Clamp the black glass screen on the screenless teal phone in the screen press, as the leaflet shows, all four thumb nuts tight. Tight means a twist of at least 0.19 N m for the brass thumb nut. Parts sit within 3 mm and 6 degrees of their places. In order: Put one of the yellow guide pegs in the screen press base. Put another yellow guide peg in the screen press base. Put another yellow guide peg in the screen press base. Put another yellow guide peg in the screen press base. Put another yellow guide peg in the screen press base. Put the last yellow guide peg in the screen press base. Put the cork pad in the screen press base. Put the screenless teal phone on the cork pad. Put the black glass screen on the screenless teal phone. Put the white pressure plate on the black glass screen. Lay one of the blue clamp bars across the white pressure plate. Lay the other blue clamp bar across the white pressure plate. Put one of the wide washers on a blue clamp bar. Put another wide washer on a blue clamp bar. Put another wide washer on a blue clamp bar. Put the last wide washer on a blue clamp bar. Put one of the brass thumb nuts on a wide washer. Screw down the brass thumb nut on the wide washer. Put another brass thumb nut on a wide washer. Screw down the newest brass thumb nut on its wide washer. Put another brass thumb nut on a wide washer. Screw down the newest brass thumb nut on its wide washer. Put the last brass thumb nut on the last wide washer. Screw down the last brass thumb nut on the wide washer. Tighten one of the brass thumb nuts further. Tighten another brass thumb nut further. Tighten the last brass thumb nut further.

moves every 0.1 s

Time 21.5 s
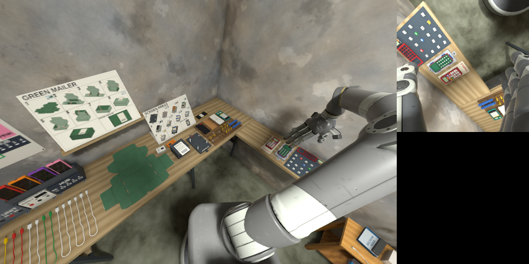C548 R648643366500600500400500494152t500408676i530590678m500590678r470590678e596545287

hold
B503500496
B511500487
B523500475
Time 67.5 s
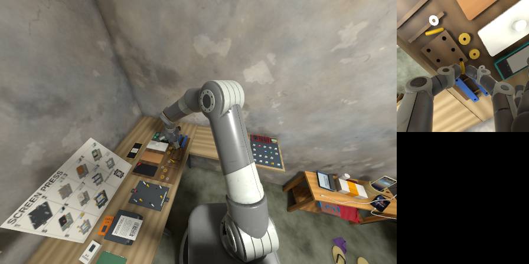C548 R455683386493599508437490577004t500486676i530612667m500513678r470612667e515550327

R486481451e498477473
R485488445e494479471
R483494442e492482472
R483497442i500499501m500496499r500499501e490485474
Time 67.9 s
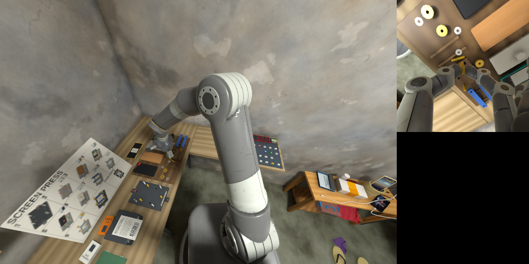C548 R448675361493599508437490577004t500486676i530612667m500513678r470611667e514540314

R484501442e489489477
R484505443
R484511444
R484515446
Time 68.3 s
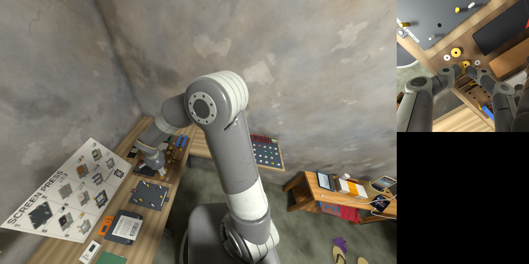C548 R442677338493599508437490577004t500486676i530611668m500513678r470611668e508536304

R487520454
R490524464
R494523479
R497518490
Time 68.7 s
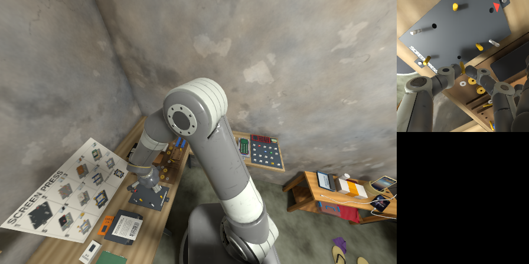C548 R437687319494600508436490577004t500486676i530611668m500513678r470611668e498539301

R500509497
hold
hold
hold
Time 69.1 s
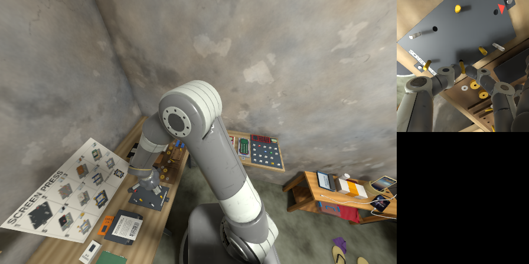C548 R437690318494600507437490577004t500486676i530611668m500513678r470611668e496540301

R500503499501500501500
R501505499502500502500
R501506499
R500506500
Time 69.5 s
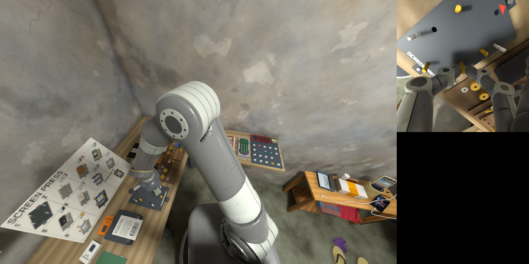C548 R437692318492599509437488576004t500486676i530611668m500513678r470611668e495540300

R500506500
R500505500
R501503500
hold
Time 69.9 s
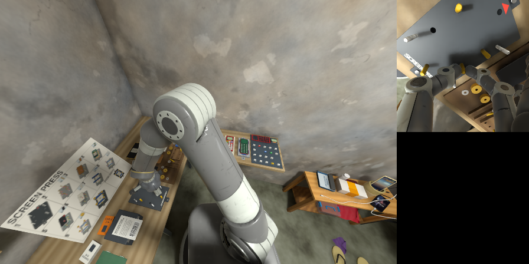C548 R437694318492599509437488576004t500486676i530611668m500513678r470611668e493541300

hold
hold
Rt500501499m500497499
R500500500t500499500m500499500
Rt500498500m500502500
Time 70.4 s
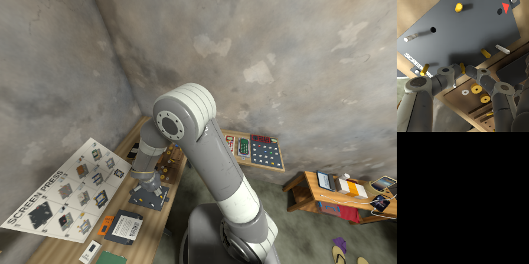C548 R437694318492599509437488576005t500485676i530611668m500513678r470611668e493541300

Rt500497500m500503500
Rt500496500m500505500
Rt500496500i500501499r500501499
Ri500507495m500502500r500507495
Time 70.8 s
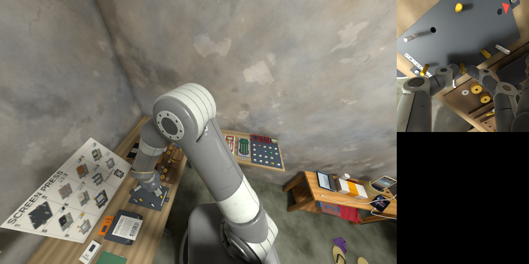C548 R437694318492599509437488576013t500482676i530611668m500518678r470611668e493541300

Ri500510492r500510492
R500498500t500499500i500511492r500511492
R500490500t500499500i500508494r500508494
R501480500i500505496
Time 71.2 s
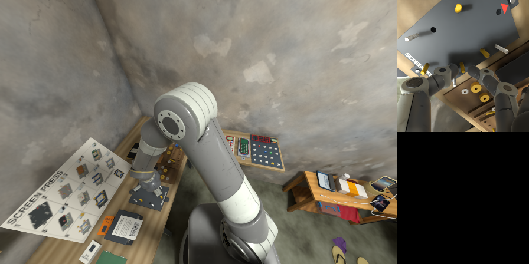C548 R437693318492599509437488576015t500480676i530621660m500518678r470622660e495540300

R502469503r500502498
R504462510i500501499
R511464525
R518470540
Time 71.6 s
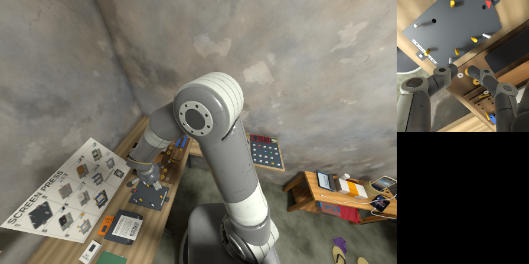C548 R439677324492599510437487576015t500479676i530623658m500518678r470624657e507534297

R522478550499500499500i500502498
R524486554
R524493554499500499500
R524497554
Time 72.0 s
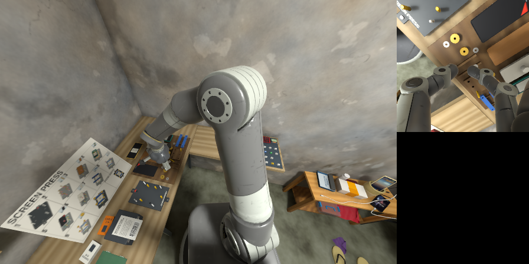C548 R449670347492599508436489576015t500479676i530623659m500518678r470625657e516533303

R525501554
R525505554e512514528
R524511554500501499500
R523516551
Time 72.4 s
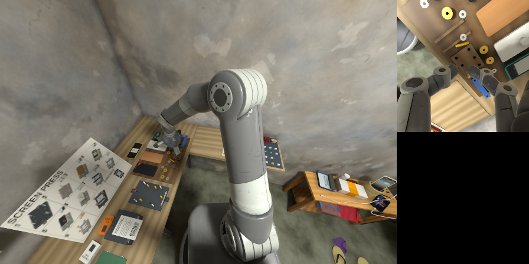C548 R460672371493600507437490577015t500479676i530623659m500518678r470625657e521540316

R519521542
R515525532
R509523519
R503517508
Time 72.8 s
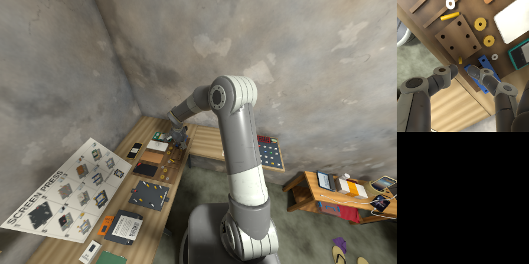C548 R466682386494600507437491577015t500479676i530623659m500518678r470625657e522548326

R500508501
hold
R500500499
hold
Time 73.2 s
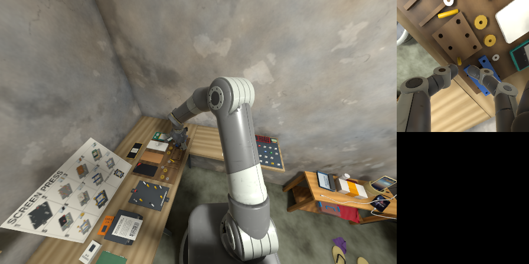C548 R466685386494599508437490577015t500479676i530623659m500518678r470625657e521549328

R500502500
R501509500
R502517499
R502519499
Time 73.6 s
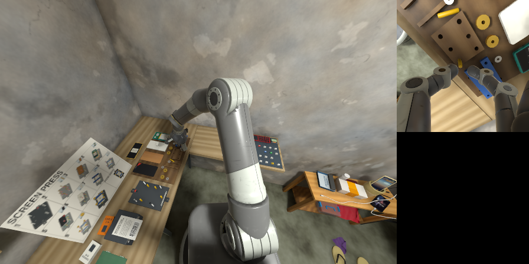C548 R467689386494599508437490577015t500479676i530623659m500518678r470625657e520551329

R501516499t500505500i500502498m500495500
R500508500
R500503500t500505500m500495500
R500501500t500505500m500494500
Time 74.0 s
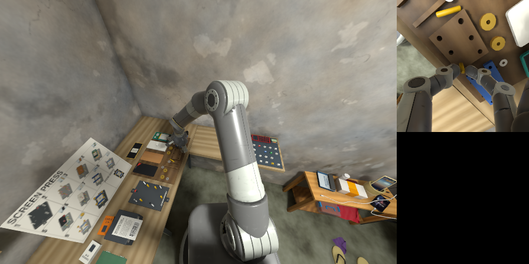C548 R467693386494599508437490577007t500484676i530622659m500514678r470625657e519553331

Rt500505500m500494500
Rt500502499i500502498m500497498r500499501
Rt500502498i500499500m500495497r500495505
Ri500498502r500493506
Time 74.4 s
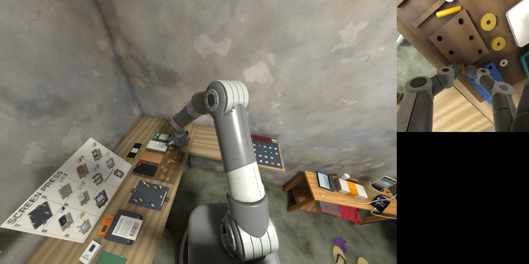C548 R467693386494599508437490577005t500485676i530621661m500513678r470624658e519553331

Ri500498502m500496498r500493506
R500499500t500503499i500499500r500495504
R500495500i500499500r500496503
R500490500
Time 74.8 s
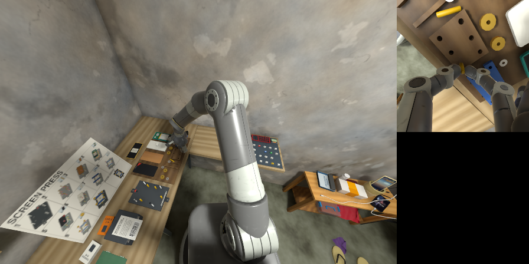C548 R467693386494599508437490577004t500485676i530617664m500512678r470617664e519553331

R500480500i500494504r500497502
R498472498
R490468488r500497502
R481470477499501499500
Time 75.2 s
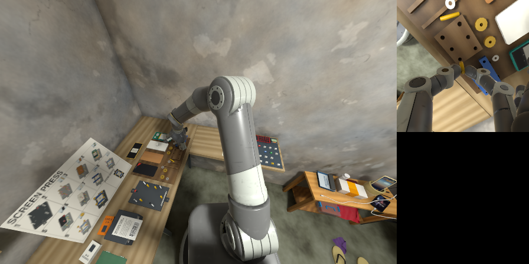C548 R465681384493599508437489577004t500485676i530611667m500513678r470613666e521547325

R472476466r500497502
R466483459500501500500
R464489456500502500500
R463493455499502500500
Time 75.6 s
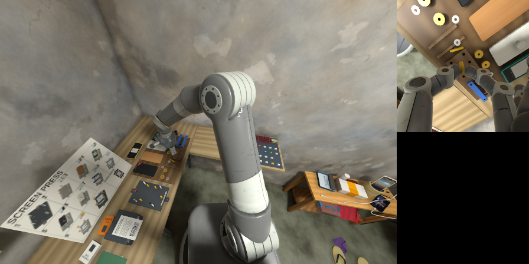C548 R451673366494599508439490578004t500485676i530611667m500513678r470611668e515540314

R463496455499502500500
R463498456500502500500
R463501455500502500500e480501489
R463504455
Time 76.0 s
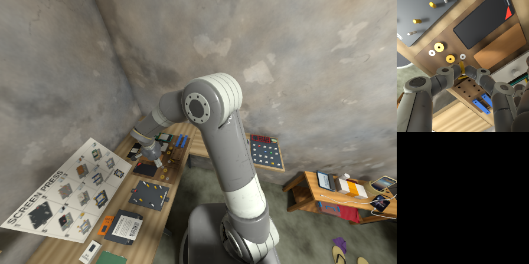C548 R437672349494599508441490580004t500485676i530611667m500513678r470611668e506539307

R463508456499501500500
R463510455499502500500
R464514456500502501500
R466518459
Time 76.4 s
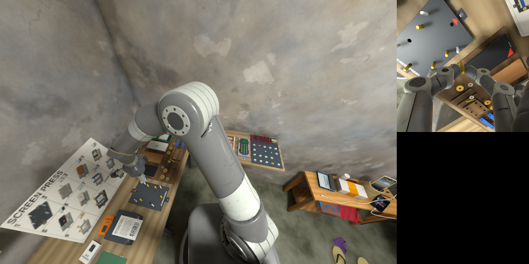C548 R419677326495600508444491582004t500485676i530611667m500513678r470611668e494542303

R472523466500501500500
R479526475
R489523486
R496516494
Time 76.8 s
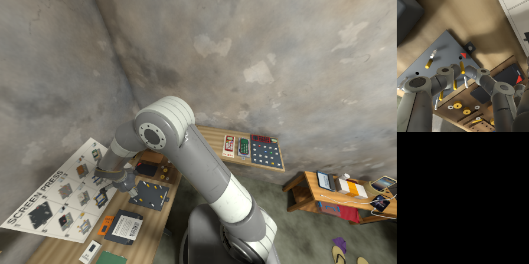C548 R410687315496600508444491583004t500485676i530611667m500513678r470611668e482549300

R499508498
R500502500500500501500
hold
R501500500
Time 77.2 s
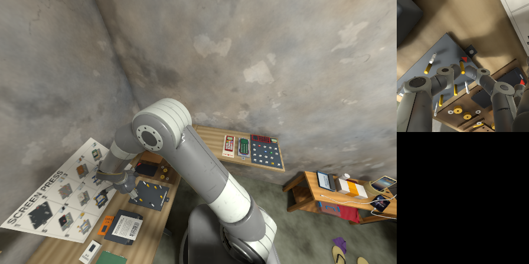C548 R409690314495600508444491583004t500485676i530611667m500513678r470611668e481550300

hold
R500504500
R500507500
R500508500
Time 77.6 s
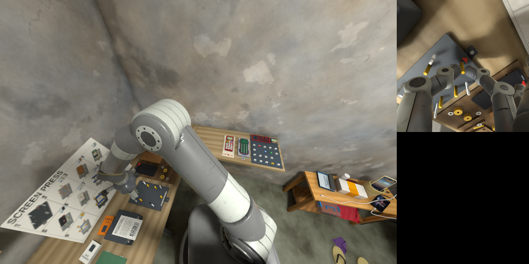C548 R409691314495600508444491583004t500485676i530611667m500513678r470611668e480551301

R500508500
R501505500
hold
hold
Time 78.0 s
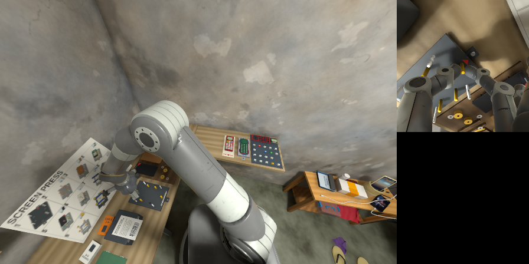C548 R409694314495600508444491583004t500485676i530611667m500513678r470611668e479552301

R500500500
Rt500502499m500497499
R500499500t500501500m500499500
Rt500499500m500501500
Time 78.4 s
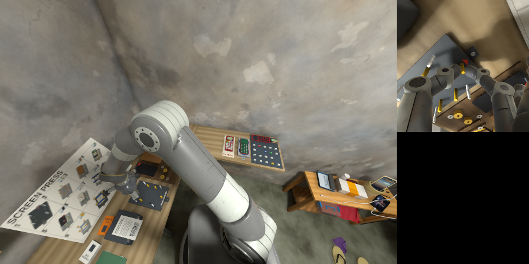C548 R409694314495600508444491583005t500485676i530611667m500513678r470611668e479552301

R500499500t500498500m500502500
Rt500496500m500503500
Rm500503500
Ri500504497m500503500r500504497
